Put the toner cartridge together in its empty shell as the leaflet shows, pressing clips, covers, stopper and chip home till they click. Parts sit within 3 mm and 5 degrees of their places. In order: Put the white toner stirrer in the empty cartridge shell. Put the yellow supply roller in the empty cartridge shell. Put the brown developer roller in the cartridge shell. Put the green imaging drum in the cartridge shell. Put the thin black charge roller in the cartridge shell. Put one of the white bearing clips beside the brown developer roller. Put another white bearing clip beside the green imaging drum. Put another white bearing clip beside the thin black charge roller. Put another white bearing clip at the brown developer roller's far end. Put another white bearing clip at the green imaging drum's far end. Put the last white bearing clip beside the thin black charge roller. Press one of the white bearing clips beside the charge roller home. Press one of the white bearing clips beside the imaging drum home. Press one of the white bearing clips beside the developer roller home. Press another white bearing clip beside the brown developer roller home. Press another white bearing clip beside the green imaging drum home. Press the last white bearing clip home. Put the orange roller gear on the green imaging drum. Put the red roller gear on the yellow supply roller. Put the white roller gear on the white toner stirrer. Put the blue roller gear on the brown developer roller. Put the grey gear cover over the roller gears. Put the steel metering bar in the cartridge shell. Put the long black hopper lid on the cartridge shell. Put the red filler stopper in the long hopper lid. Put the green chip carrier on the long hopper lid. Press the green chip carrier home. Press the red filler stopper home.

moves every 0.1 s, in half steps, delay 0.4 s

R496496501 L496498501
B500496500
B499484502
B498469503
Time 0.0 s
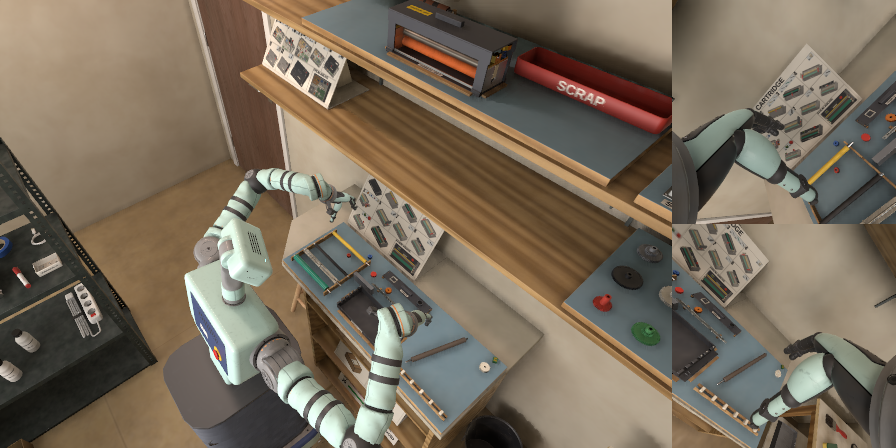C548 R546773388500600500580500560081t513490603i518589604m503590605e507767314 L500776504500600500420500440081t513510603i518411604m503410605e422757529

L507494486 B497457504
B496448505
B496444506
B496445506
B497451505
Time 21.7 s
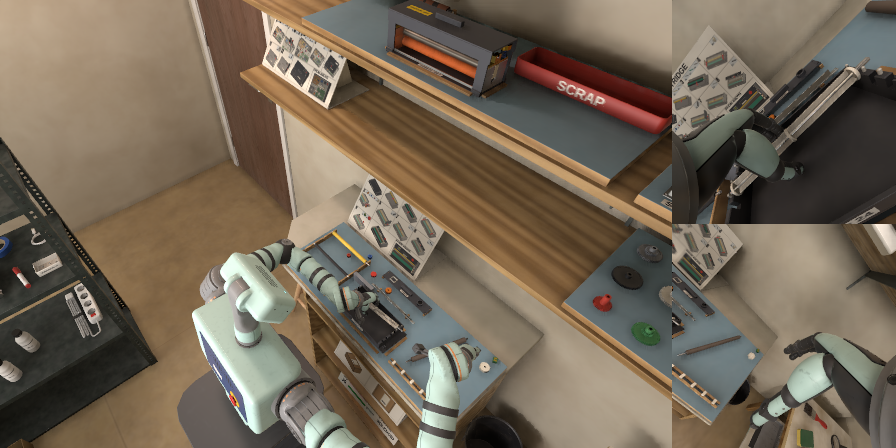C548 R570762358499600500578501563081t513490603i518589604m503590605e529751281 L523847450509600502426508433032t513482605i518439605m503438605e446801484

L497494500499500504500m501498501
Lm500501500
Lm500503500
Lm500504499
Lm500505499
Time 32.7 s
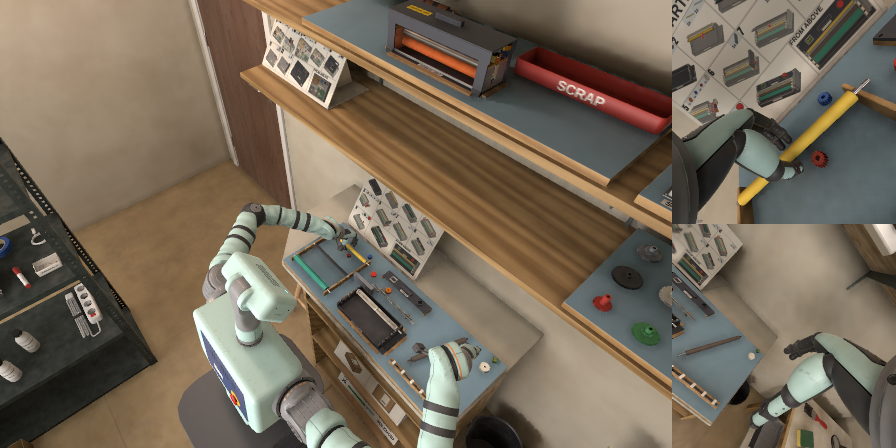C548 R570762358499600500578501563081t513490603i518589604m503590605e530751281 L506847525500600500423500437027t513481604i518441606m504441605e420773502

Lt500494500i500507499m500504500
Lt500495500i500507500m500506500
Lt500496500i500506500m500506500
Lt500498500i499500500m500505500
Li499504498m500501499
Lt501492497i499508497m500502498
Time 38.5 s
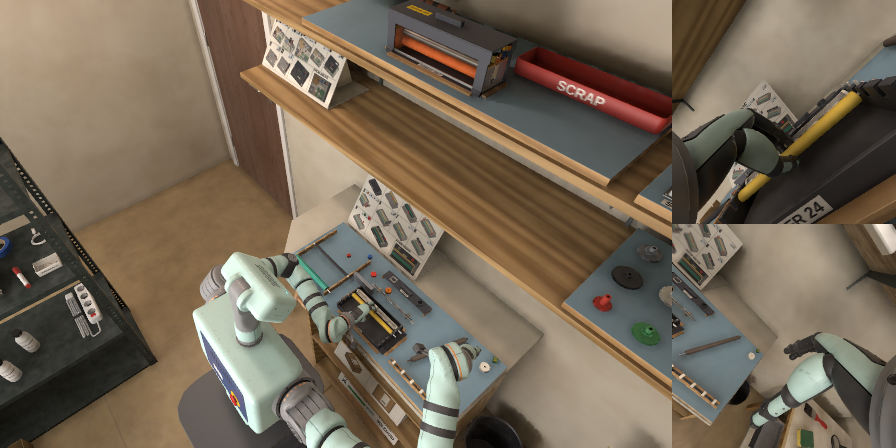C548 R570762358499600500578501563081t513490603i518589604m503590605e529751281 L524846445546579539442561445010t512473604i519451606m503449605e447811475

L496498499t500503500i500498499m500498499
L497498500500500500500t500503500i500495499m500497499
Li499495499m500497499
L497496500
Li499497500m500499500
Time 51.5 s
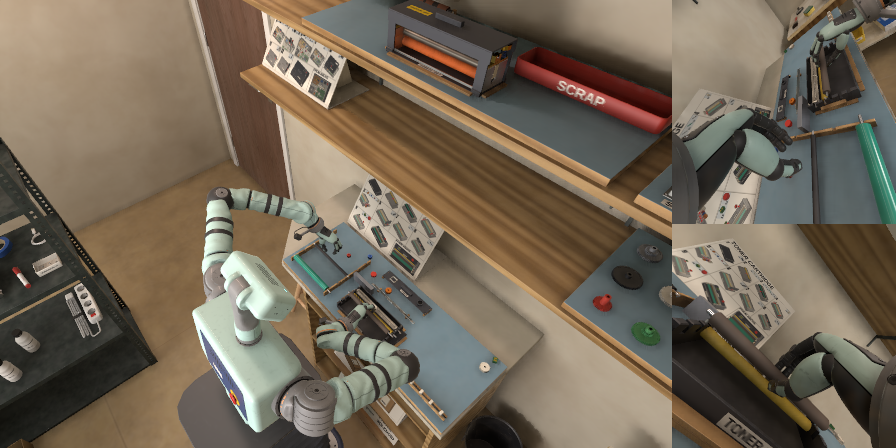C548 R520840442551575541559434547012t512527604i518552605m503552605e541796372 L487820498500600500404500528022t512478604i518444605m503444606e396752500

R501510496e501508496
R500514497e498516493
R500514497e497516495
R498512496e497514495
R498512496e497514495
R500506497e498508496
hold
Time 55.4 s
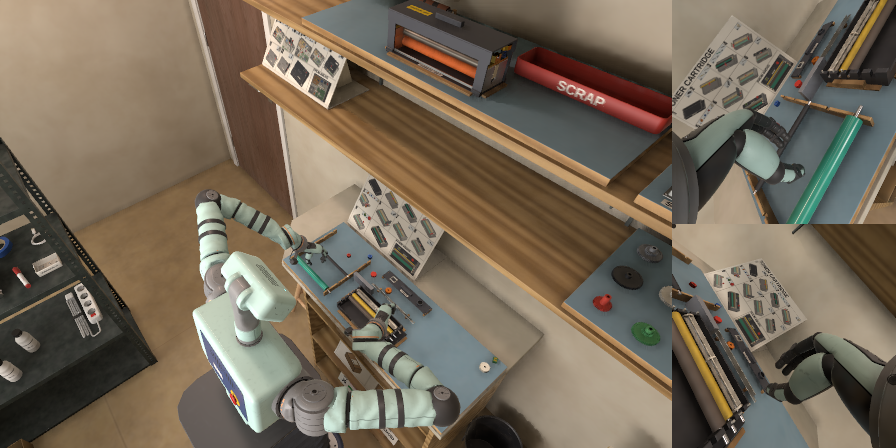C548 R537819424528590533541457581023t512522605i518557605m503557606e556766332 L472833494501600500407500463035t512485604i518437605m503437605e386753498

R550496458478472511500 L491514495502488501500
R543496463481476511500 L495508496
R541496469484482507500e485442521 L498500499500498500500
R541496471485484503500e492472509
R539500470485482503500e503516493
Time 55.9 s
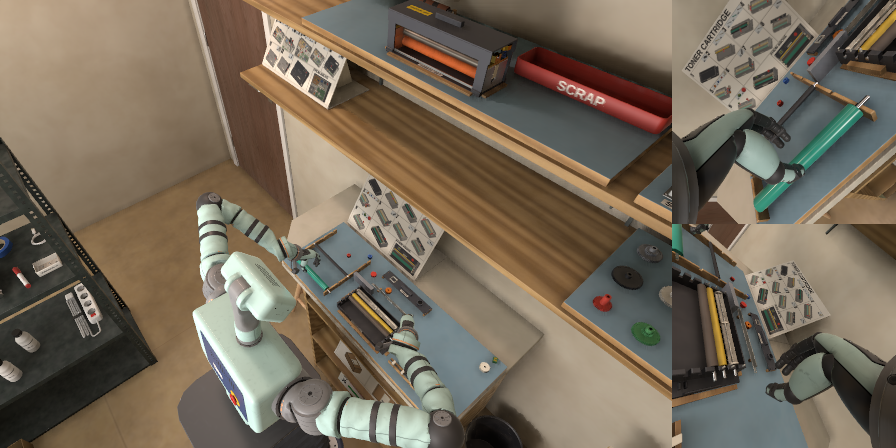C548 R551819412513597519520479596023t512522605i518557605m503557606e551749315 L467839493501600500420501439035t512485604i518437605m503437605e387757499

R535504469484478507500e510536488
R524506476489482507500
R514506486493490505500 L498498499
R506502492496496502500
hold
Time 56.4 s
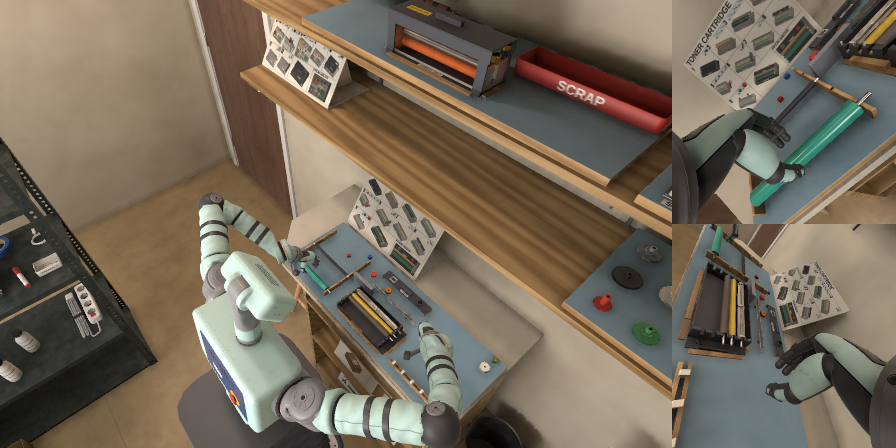C548 R563819403505600506502494600023t512522605i518557605m503557606e547740315 L466841493501600500422500437035t512485604i518437605m503437605e387758500

R496498499
hold
hold
hold
hold
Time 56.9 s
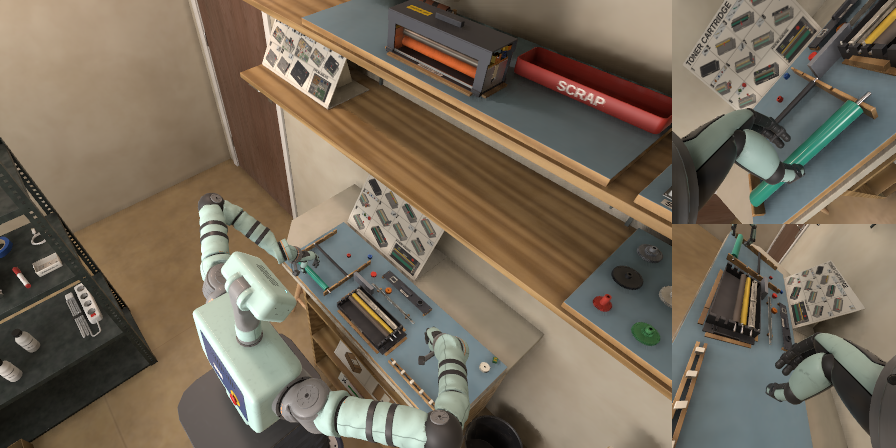C548 R567820399500600500493500600023t512522605i518557605m503557606e549745314 L466841493501600500422500437035t512485604i518437605m503437605e387758500

hold
R497496500 L497498500
hold
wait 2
L500506500
L500514500
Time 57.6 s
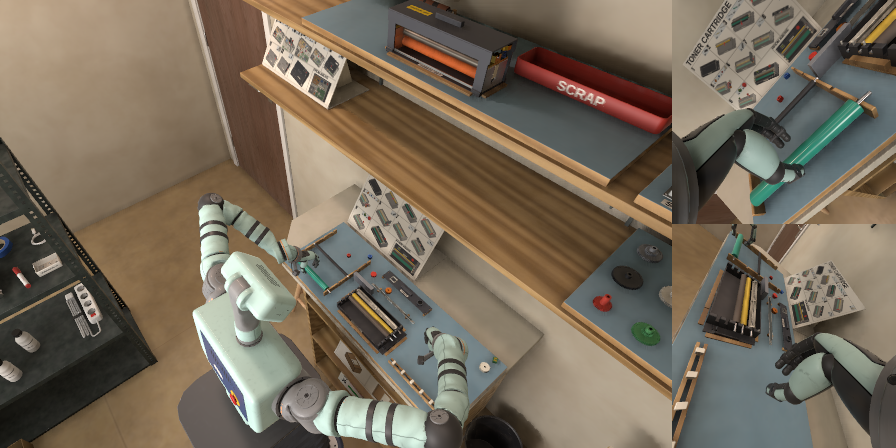C548 R567820399500600500493500600023t512522605i518557605m503557606e549745314 L466841493501600500422500437035t512485604i518437605m503437605e387758500

L500518500
L500520500
L500518500502500501500
L499514502
L498506499
hold
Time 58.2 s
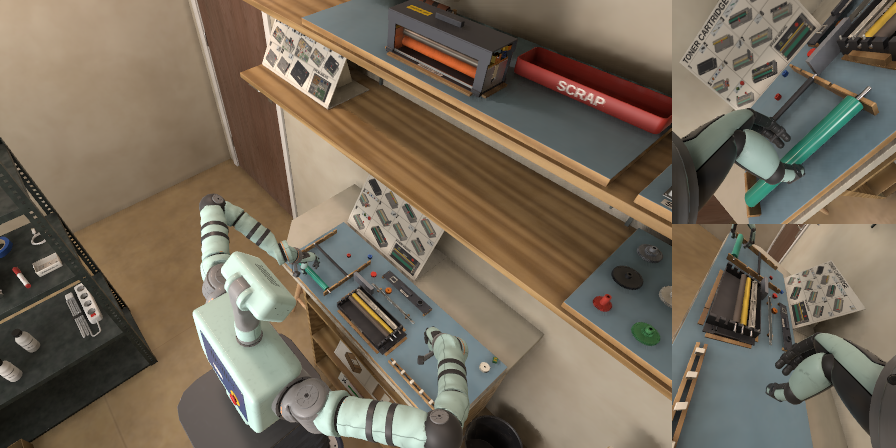C548 R567820399500600500493500600023t512522605i518557605m503557606e549745314 L466844493501600500422500437035t512485604i518437605m503437605e388760500

hold
L498498499
hold
hold
Lt501497500i500502500m500503500
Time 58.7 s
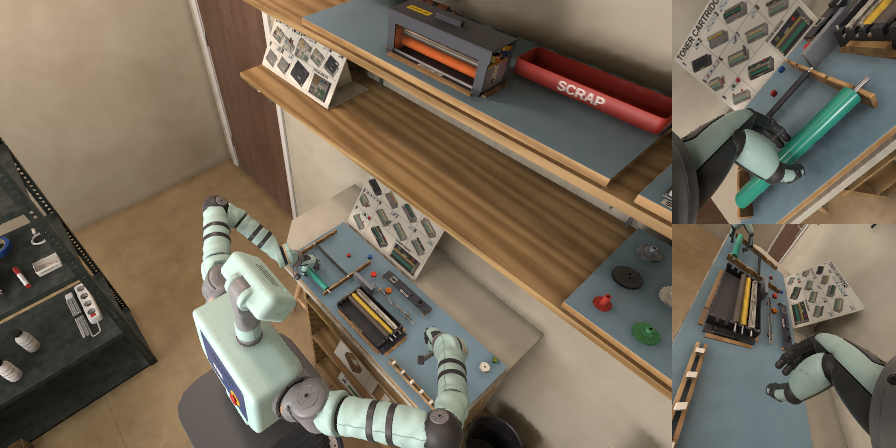C548 R567820399500600500493500600023t512522605i518557605m503557606e549745314 L467847493500600500422500437035t512485604i518437605m503437605e390762501

Lt501494500i500504500m500505500
Lm500505500
Lt500495500i500504500m500505500
Lt500496500i500504500m500505500
Lt500496500i500504500m500505500
Lt500496500i500504500m500503500
Lt500501500i500504501m500500499
Lt500497499i500501500m500502499
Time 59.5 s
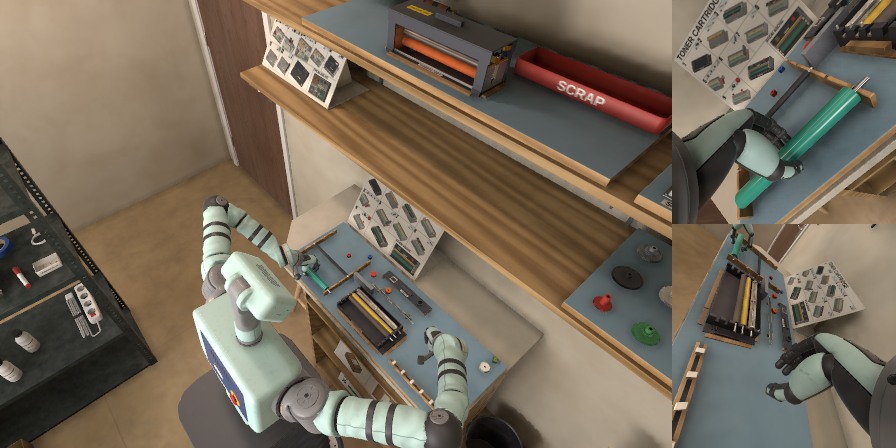C548 R567820399500600500493500600023t512522605i518557605m503557606e549745314 L467847493500600500422500437025t513479604i518441605m503442605e390762501

Lt501490497i500504498m500505498
Lt501484495i500508497m500507498
Lt501484495i499509497
L498494499
L498482499m501507498
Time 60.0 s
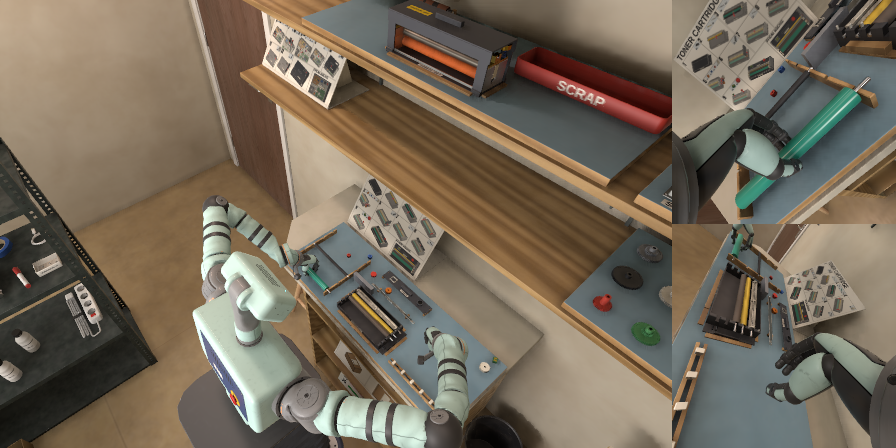C548 R567820399500600500493500600023t512522605i518557605m503557606e549745314 L467847493500600500422500437021t513478605i518445606m503444605e390762501

L501468496
L516460477504500495500
L534460458508500491500
R498498499 L552470439510500488500
L563484428513500484500e591530514
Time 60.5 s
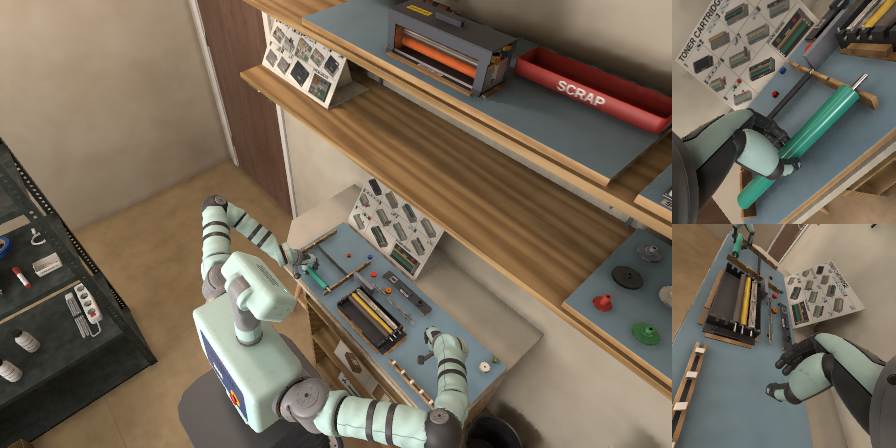C548 R567820399500600500493500600023t512522605i518557605m503557606e549745314 L467845493500600500422500437018t513476604i517445605m503445606e389761501

L568492422514500483500e608542510
L567494420514500483500
L565496419512500482500
L565498419512500482500
L566498422514500483500e609562464
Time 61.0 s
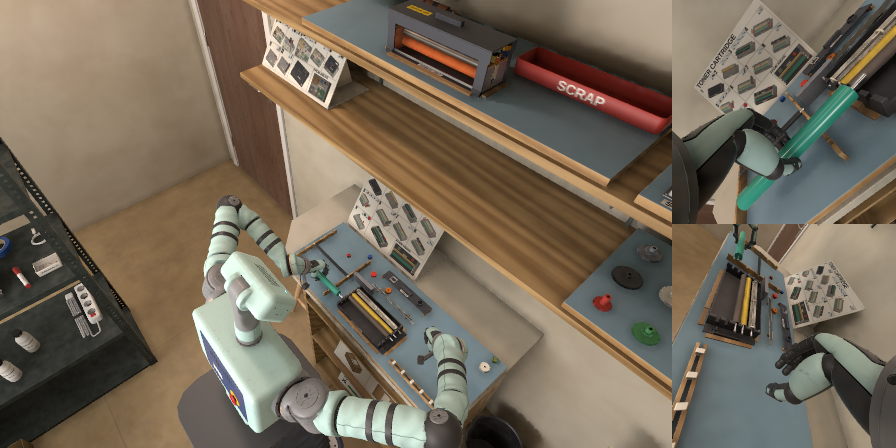C548 R566820399500600500493500600023t512522605i518557605m503557606e549745314 L480838479511599509423514438018t513476604i517445605m504445606e401764503

L564498423514502483500e602558454
L564498423514502483500e582574446
L562500427513500484500e557598438
L553500435511500486500e540592437
L545504444510500488500e532570444
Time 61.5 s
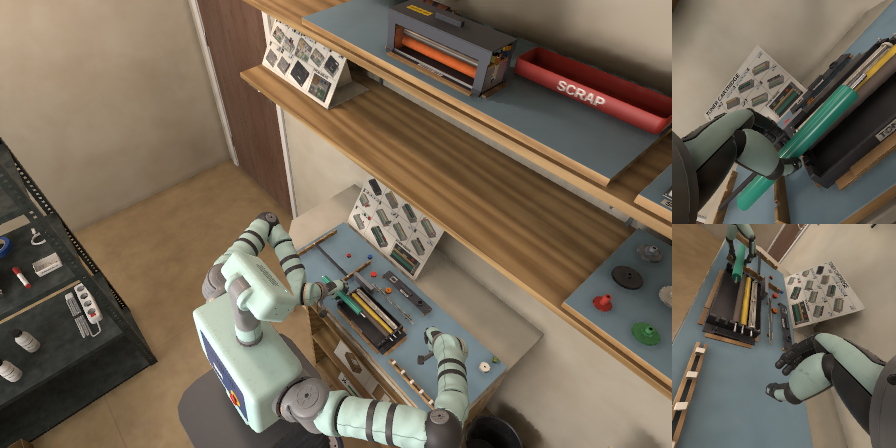C548 R567820399500600500493500600023t512522605i518557605m503557606e549744314 L499838458526594521427533440018t513476604i517445605m504445606e431781498

L531506461507500488500e521546458
L518506478e510528475
L506504492503502497500e503510490
L498500499
hold
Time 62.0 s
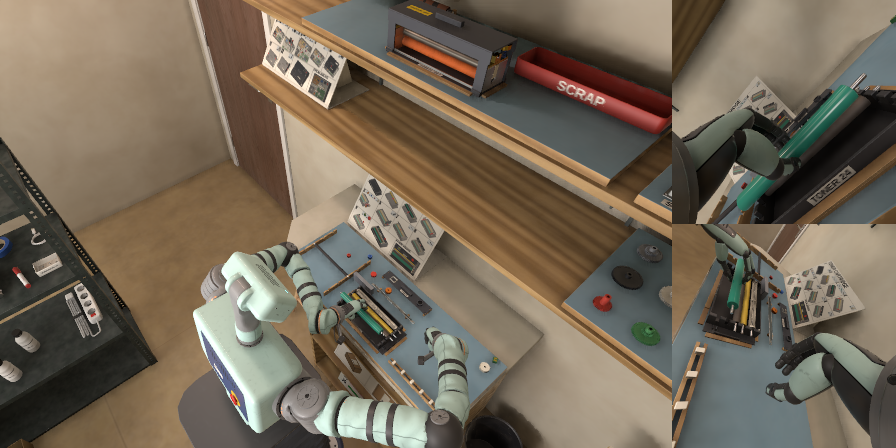C548 R567820399500600500493500600023t512522605i518557605m503557606e549744314 L515839440537588530432548444018t513476604i517445605m504445606e447803481

hold
hold
hold
hold
hold
L496498502
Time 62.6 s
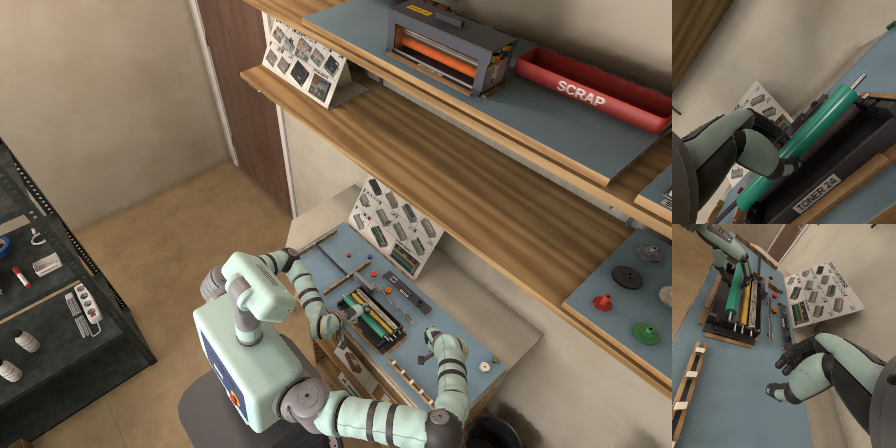C548 R567820399500600500493500600023t512522605i518557605m503557606e549744314 L517840439539586531433550446018t513476604i517445605m504445606e448807478

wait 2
L497496500
hold
L499498502502500501500
L499502502505500504500
L497508500505500504500
L497514500
L497514500
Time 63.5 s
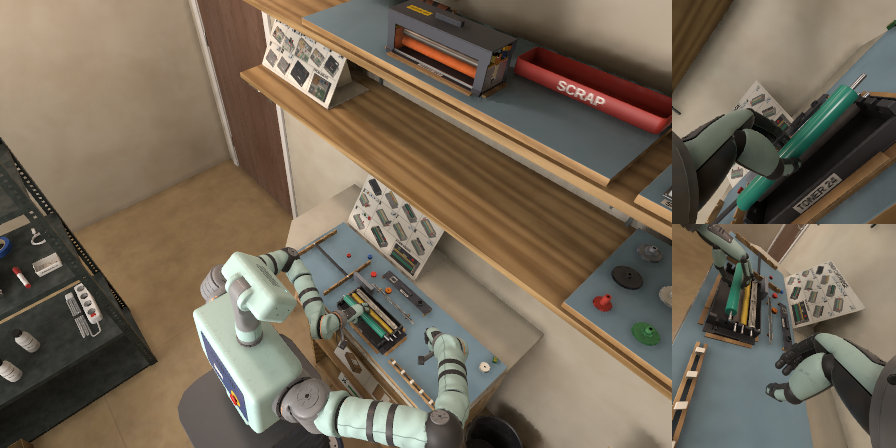C548 R567820399500600500493500600023t512522605i518557605m503557606e549744314 L517840439539586531433550446018t513476604i517445605m504445606e448807478

L497514500
L497510500
hold
hold
hold
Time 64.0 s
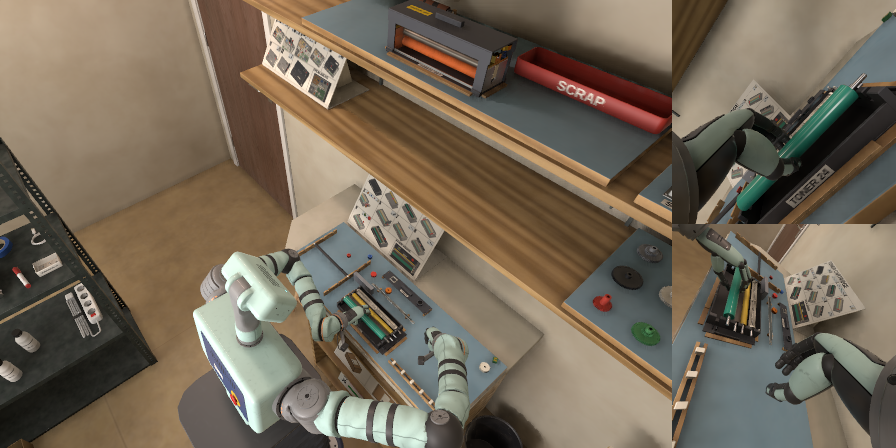C548 R567820399500600500493500600023t512522605i518557605m503557606e549744314 L517844439537586534432550447018t513476604i517445605m504445606e448808477

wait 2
L496498499t500493498i500505499m500503499
Lt500499500i500501500m500501500
L495498496t500501500i500499500m500499500
Lt500502500i500498500m500498500
L494498498t500502500i500498500m500498500
L496498499t500503500i500498500m500497500
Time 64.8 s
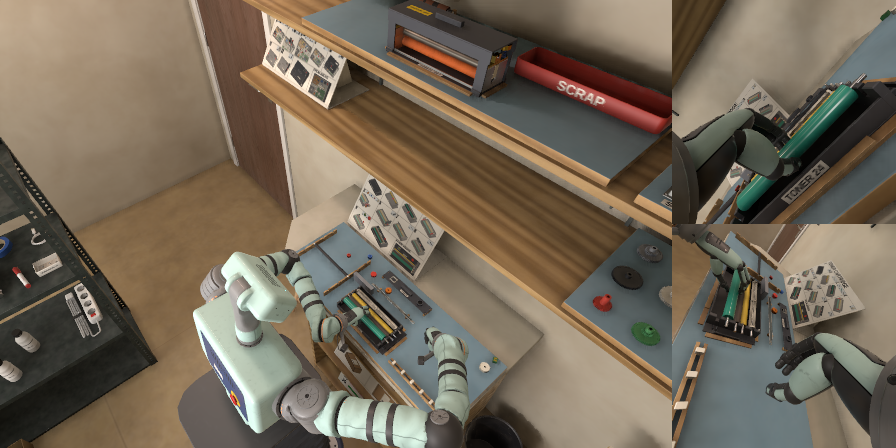C548 R567820399500600500493500600023t512522605i518557605m503557606e549745314 L517845439537586534432550447018t513476604i517445605m504445606e448808477

Lm500496500
Lt500503500
Lm500499499
Lt500503500
L496496499t500504501
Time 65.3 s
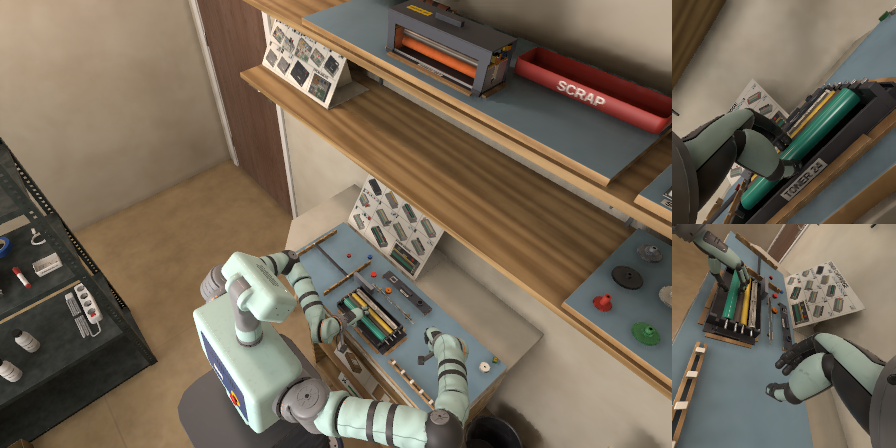C548 R567820399500600500493500600023t512522605i518557605m503557606e549745314 L516845439537586534432550447024t513478604i517442605m504442606e448809477

L493484497e504496501
L491466495e503496503
L487444503e495492509
L483432517497500503500t500499500i500499500e488482521
L474440551492500509500e471458549
L466456583490498512500e448434574
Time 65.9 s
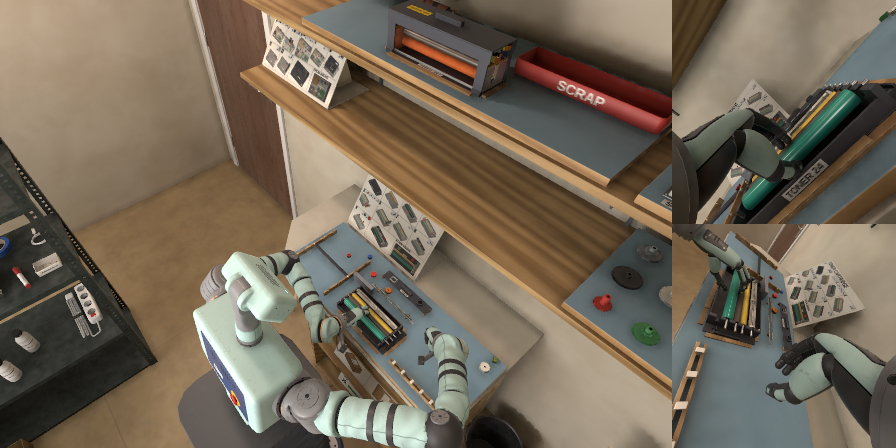C548 R567820399500600500493500600023t512522605i518557605m503557606e549745314 L516844438537587533431550447028t513481605i517441605m504440605e448809477

L461474599486498514500e427422577
L458486603485500516500e412420571
L456492603486500517500e404424559
L456494603487498516500e402428545
L458496603486498514500i501500500e404434530
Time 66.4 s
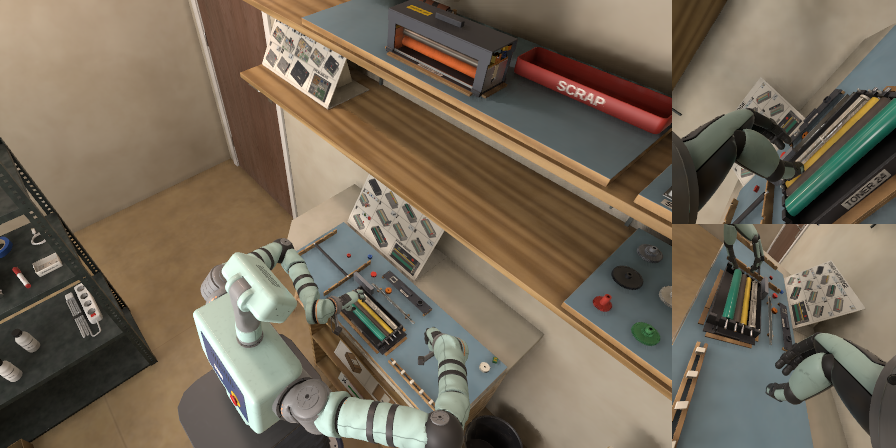C548 R567820399500600500493500600023t512522605i518557605m503557606e549745314 L510830448532590529429543445029t513482605i517440605m504440605e441800487

L459496605485500516500
L458498603485500516500
L458500600485500516500
L461510592486500514500
L467520582487500513500
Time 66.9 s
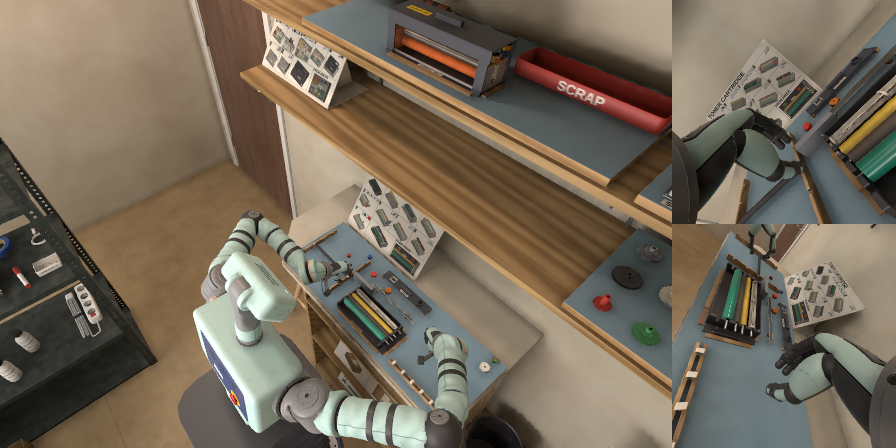C548 R567820399500600500493500600023t512522605i518557605m503557606e549745314 L499829477518597517424524440029t513481605i517440605m504440605e415780502

L475536562492498509500
L482548545495498506500
L488544524
L494532508499500502500
L498516499
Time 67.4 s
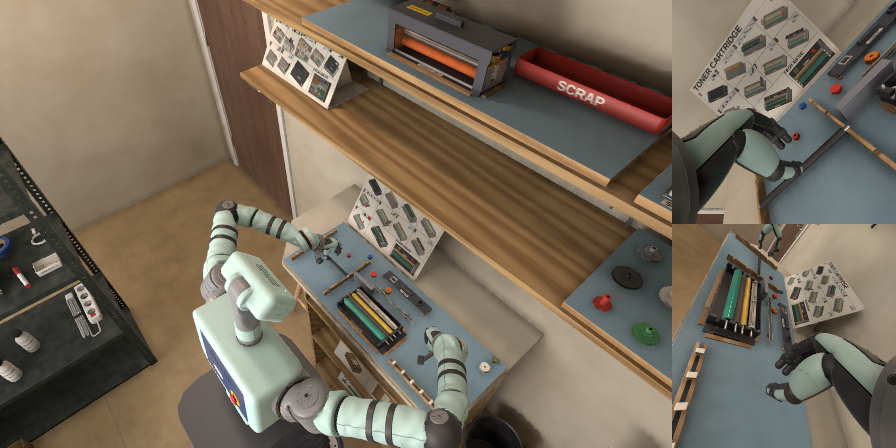C548 R566820399500600500493500600023t512522605i518557605m503557606e549745314 L488832502504600503422505438029t513481605i518440605m504440605e397770502

hold
hold
hold
hold
hold
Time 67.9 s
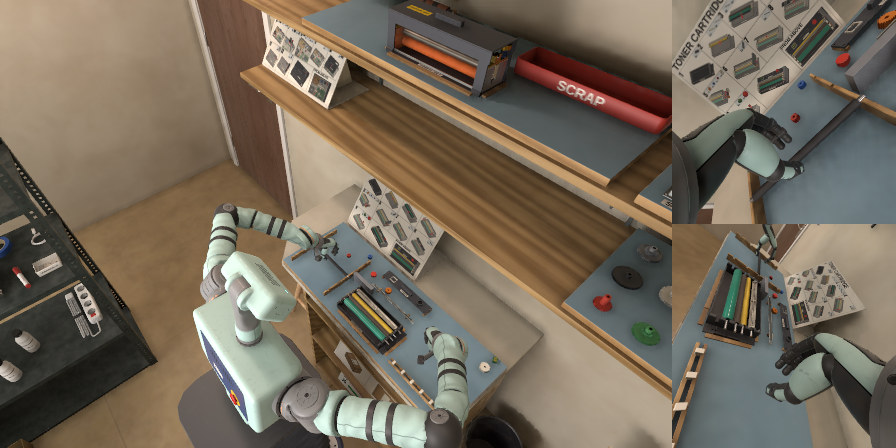C548 R566820399500600500493500600023t512522605i518557605m503557606e549745314 L486842509500600500422500437029t513481605i518440605m504440605e396774502

hold
L500496497
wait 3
L500508497t500497499i500501500
L500518497t500493499i499504500m500501500
L501520498t500498500i500502500m500502500
L501518498t500497500i500502500m500501500e510508500
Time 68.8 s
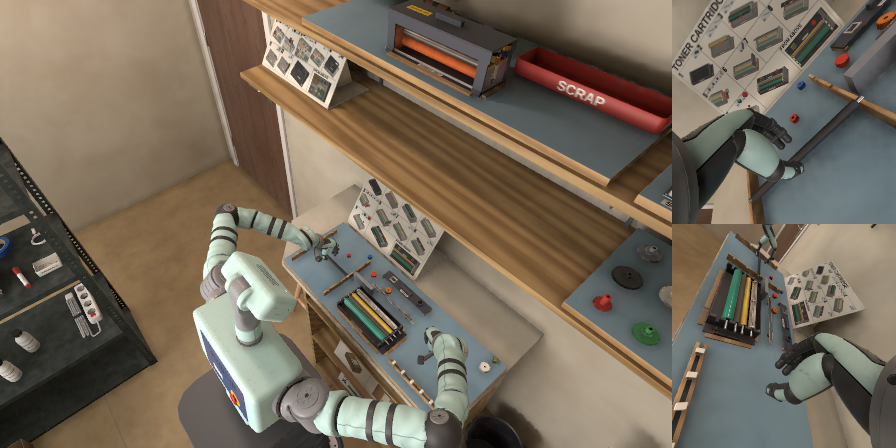C548 R567820399500600500493500600023t512522605i518557605m503557606e549745314 L486842509500600500422500437029t513481605i518440605m504440605e397774502

Lt500502500i500499500m500502500
L498500499i500499500
Li500499500
hold
Li500501500
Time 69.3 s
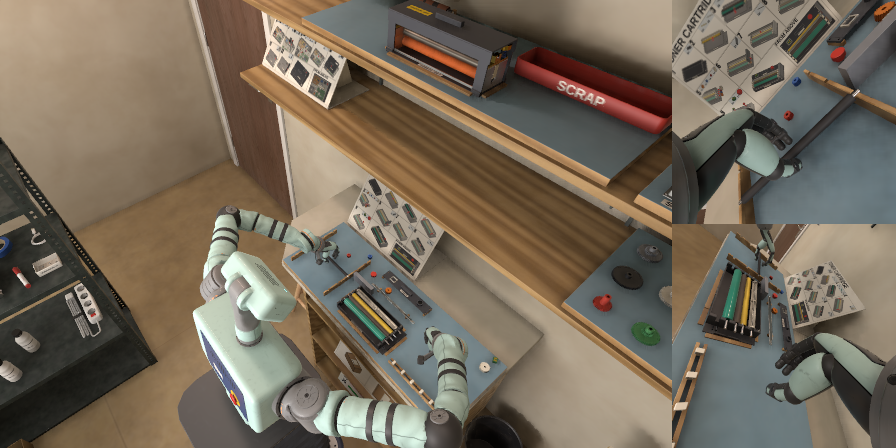C548 R567820399500600500493500600023t512522605i518557605m503557606e549745314 L486847508500600500422500437023t513478604i518443605m504441605e398776502

hold
Lt500498500i500503500m500502500
Lt500496500i500505500m500504500
Li500505500m500504500
Lt500496500i500505500m500504500
Lt500497500i500505500m500504500
Lt500497500i500505500m500504500
Lt500497500i500506500m500504500
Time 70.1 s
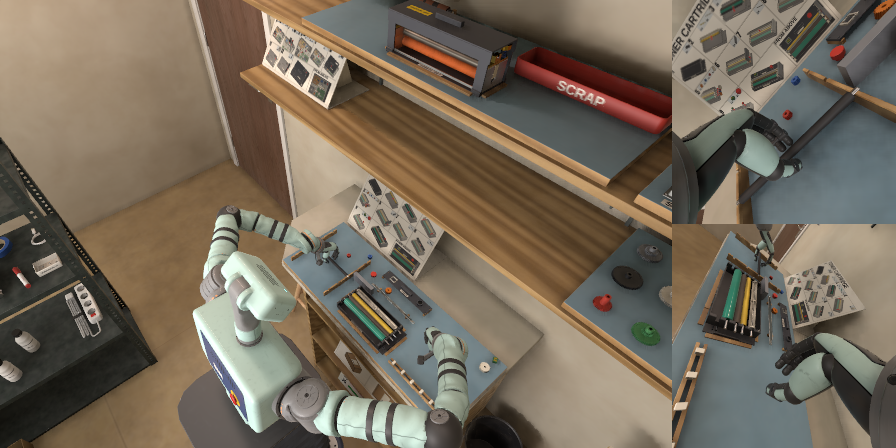C548 R567820399500600500493500600023t512522605i518557605m503557606e549744314 L486847508500600500422500437019t513477604i518445605m504445605e398776502

Lt500496500i500501499m500505500
Li500500499m500499500
Lt500496499i499506498m500501499
Lt501490497i499511497m500503498
Lt501486494i499514495m500506497
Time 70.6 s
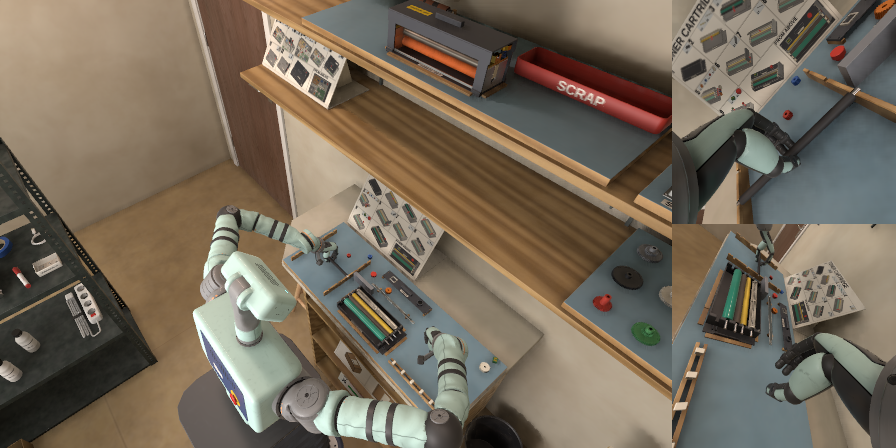C548 R567820399500600500493500600023t512522605i518557605m503557606e549744314 L486847509500600500422500437010t513473604i518451606m504450605e398776502

L498496499
L497482497t501486495i499514495m500506498
L499466492i499513495
L508458468504502495500
L518460443508502491500t502484494
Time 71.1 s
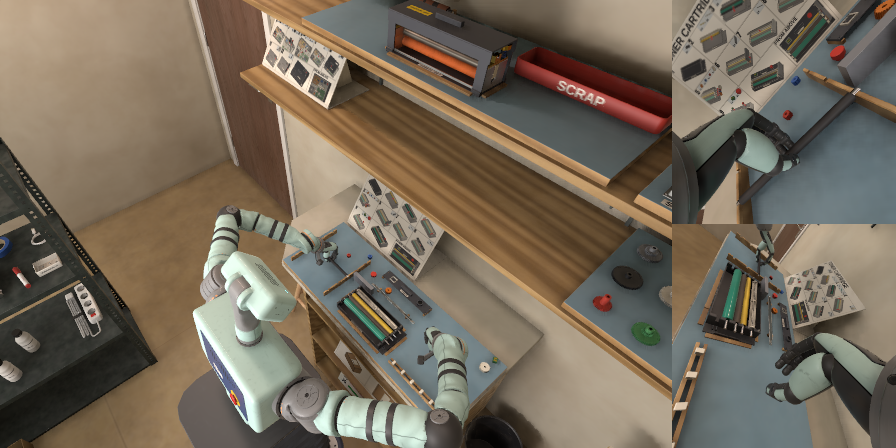C548 R567820399500600500493500600023t512522605i518557605m503557606e549744314 L486847509500600500422500437007t513471604i518452606m503451605e398776502

L527470419511500486500
L532484403514500483500
L533494398514500483500
L534498397514500483500e567558490
L534498397515500481500e576564482
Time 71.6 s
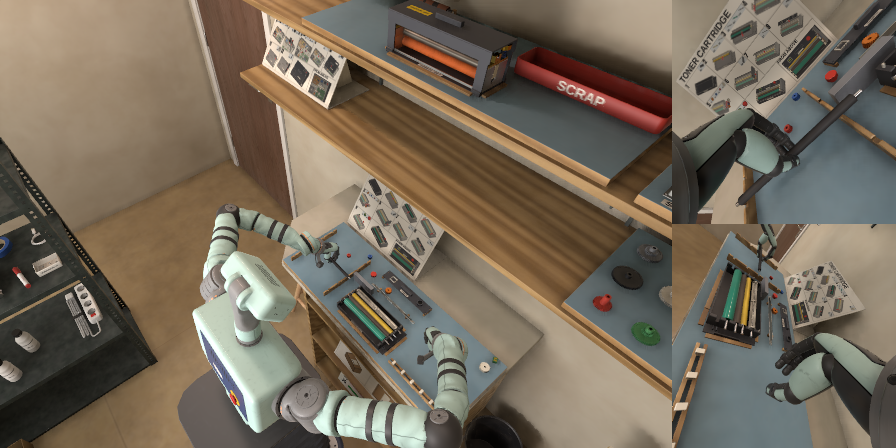C548 R566820399500600500493500600023t512522605i518557605m503557606e549744314 L489839500505600504422507438007t513472604i517453605m503452605e398774502

L533498396515500481500e579574472
L532498397515500481500e580580459
L533498398515500481500e580584446
L532500400514500483500e574582437
L529500403514500483500e568576429
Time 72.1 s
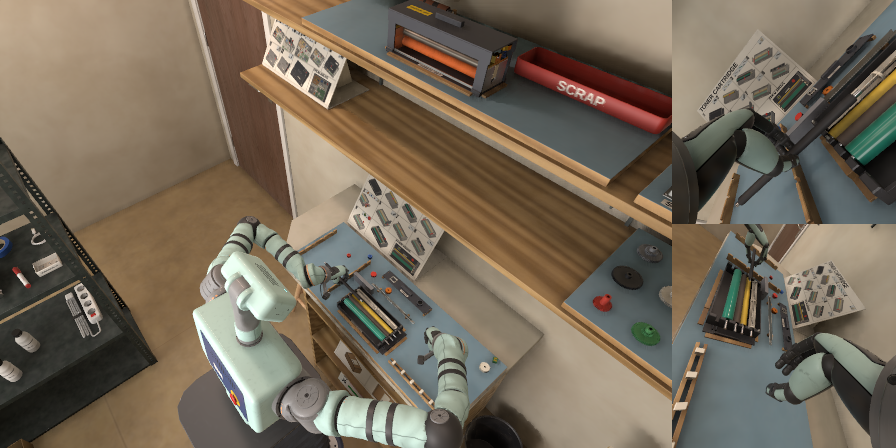C548 R567820399500600500493500600023t512522605i518557605m503557606e549744314 L500838473522596517425528440007t513472604i517453605m503452605e414788500

L528500415513500484500e555560429
L523504426511500486500e544544436
L514508447509500489500e531528455
L508508468505500494500e519514474
L501504486e509504489
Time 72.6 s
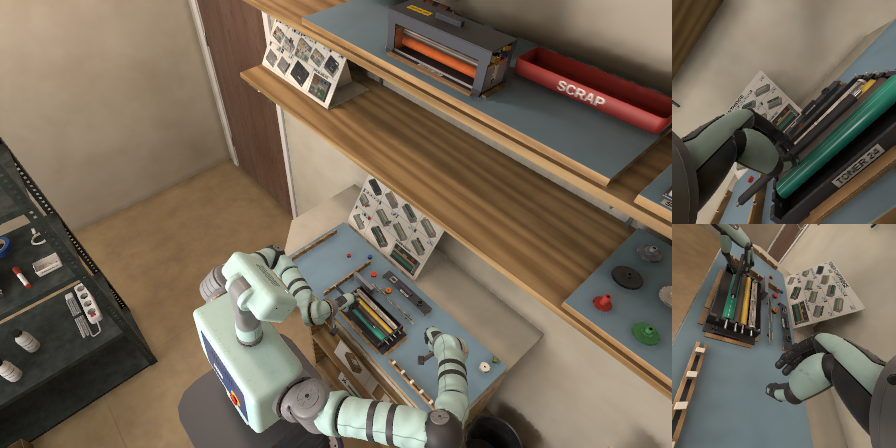C548 R567820399500600500493500600023t512522605i518557605m503557606e549745314 L509838446537588530431547445007t513472604i517453605m503452605e434811485

Le503498500
hold
hold
hold
hold
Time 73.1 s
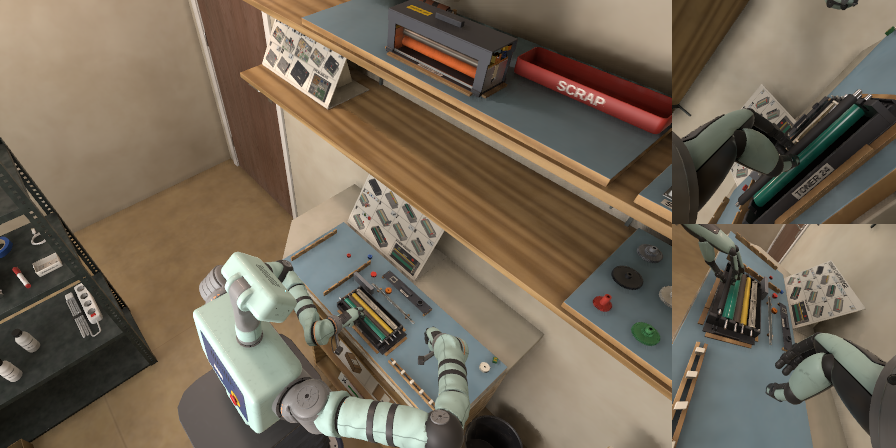C548 R567820399500600500493500600023t512522605i518557605m503557606e549744314 L513840436542584534435555447007t513472604i517453605m503452605e442819473

hold
hold
L497496503
hold
L497498500
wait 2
L498500499500500497500
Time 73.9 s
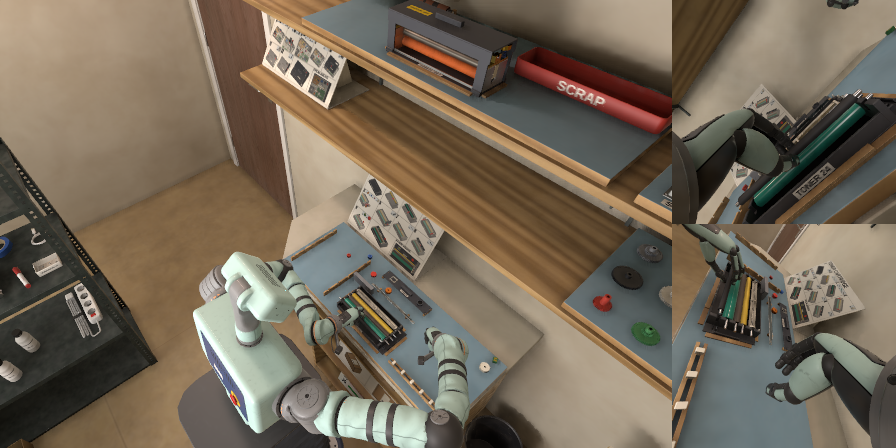C548 R567820399500600500493500600023t512522605i518557605m503557606e549744314 L513840436542584534435554447007t513472604i517453605m503452605e442818473

L500506500498500496500
L500510500
L497510500
L497510500
L497508500
L497504500
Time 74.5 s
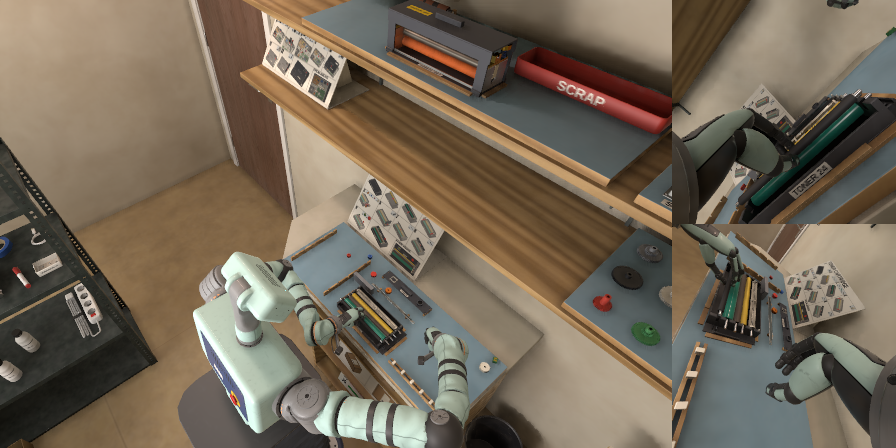C548 R567820399500600500493500600023t512522605i518557605m503557606e549744314 L513841436544583534436555447007t513472604i517453605m503452605e441818473

hold
Lt501484494i500511496
hold
hold
hold
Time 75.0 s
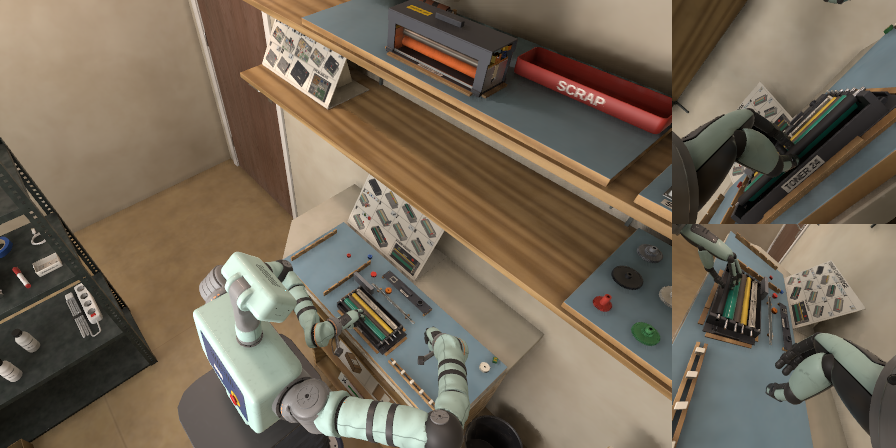C548 R567820399500600500493500600023t512522605i518557605m503557606e549744314 L513844436544583534436555447007t513472604i517453605m503452605e441819473

hold
hold
hold
hold
hold
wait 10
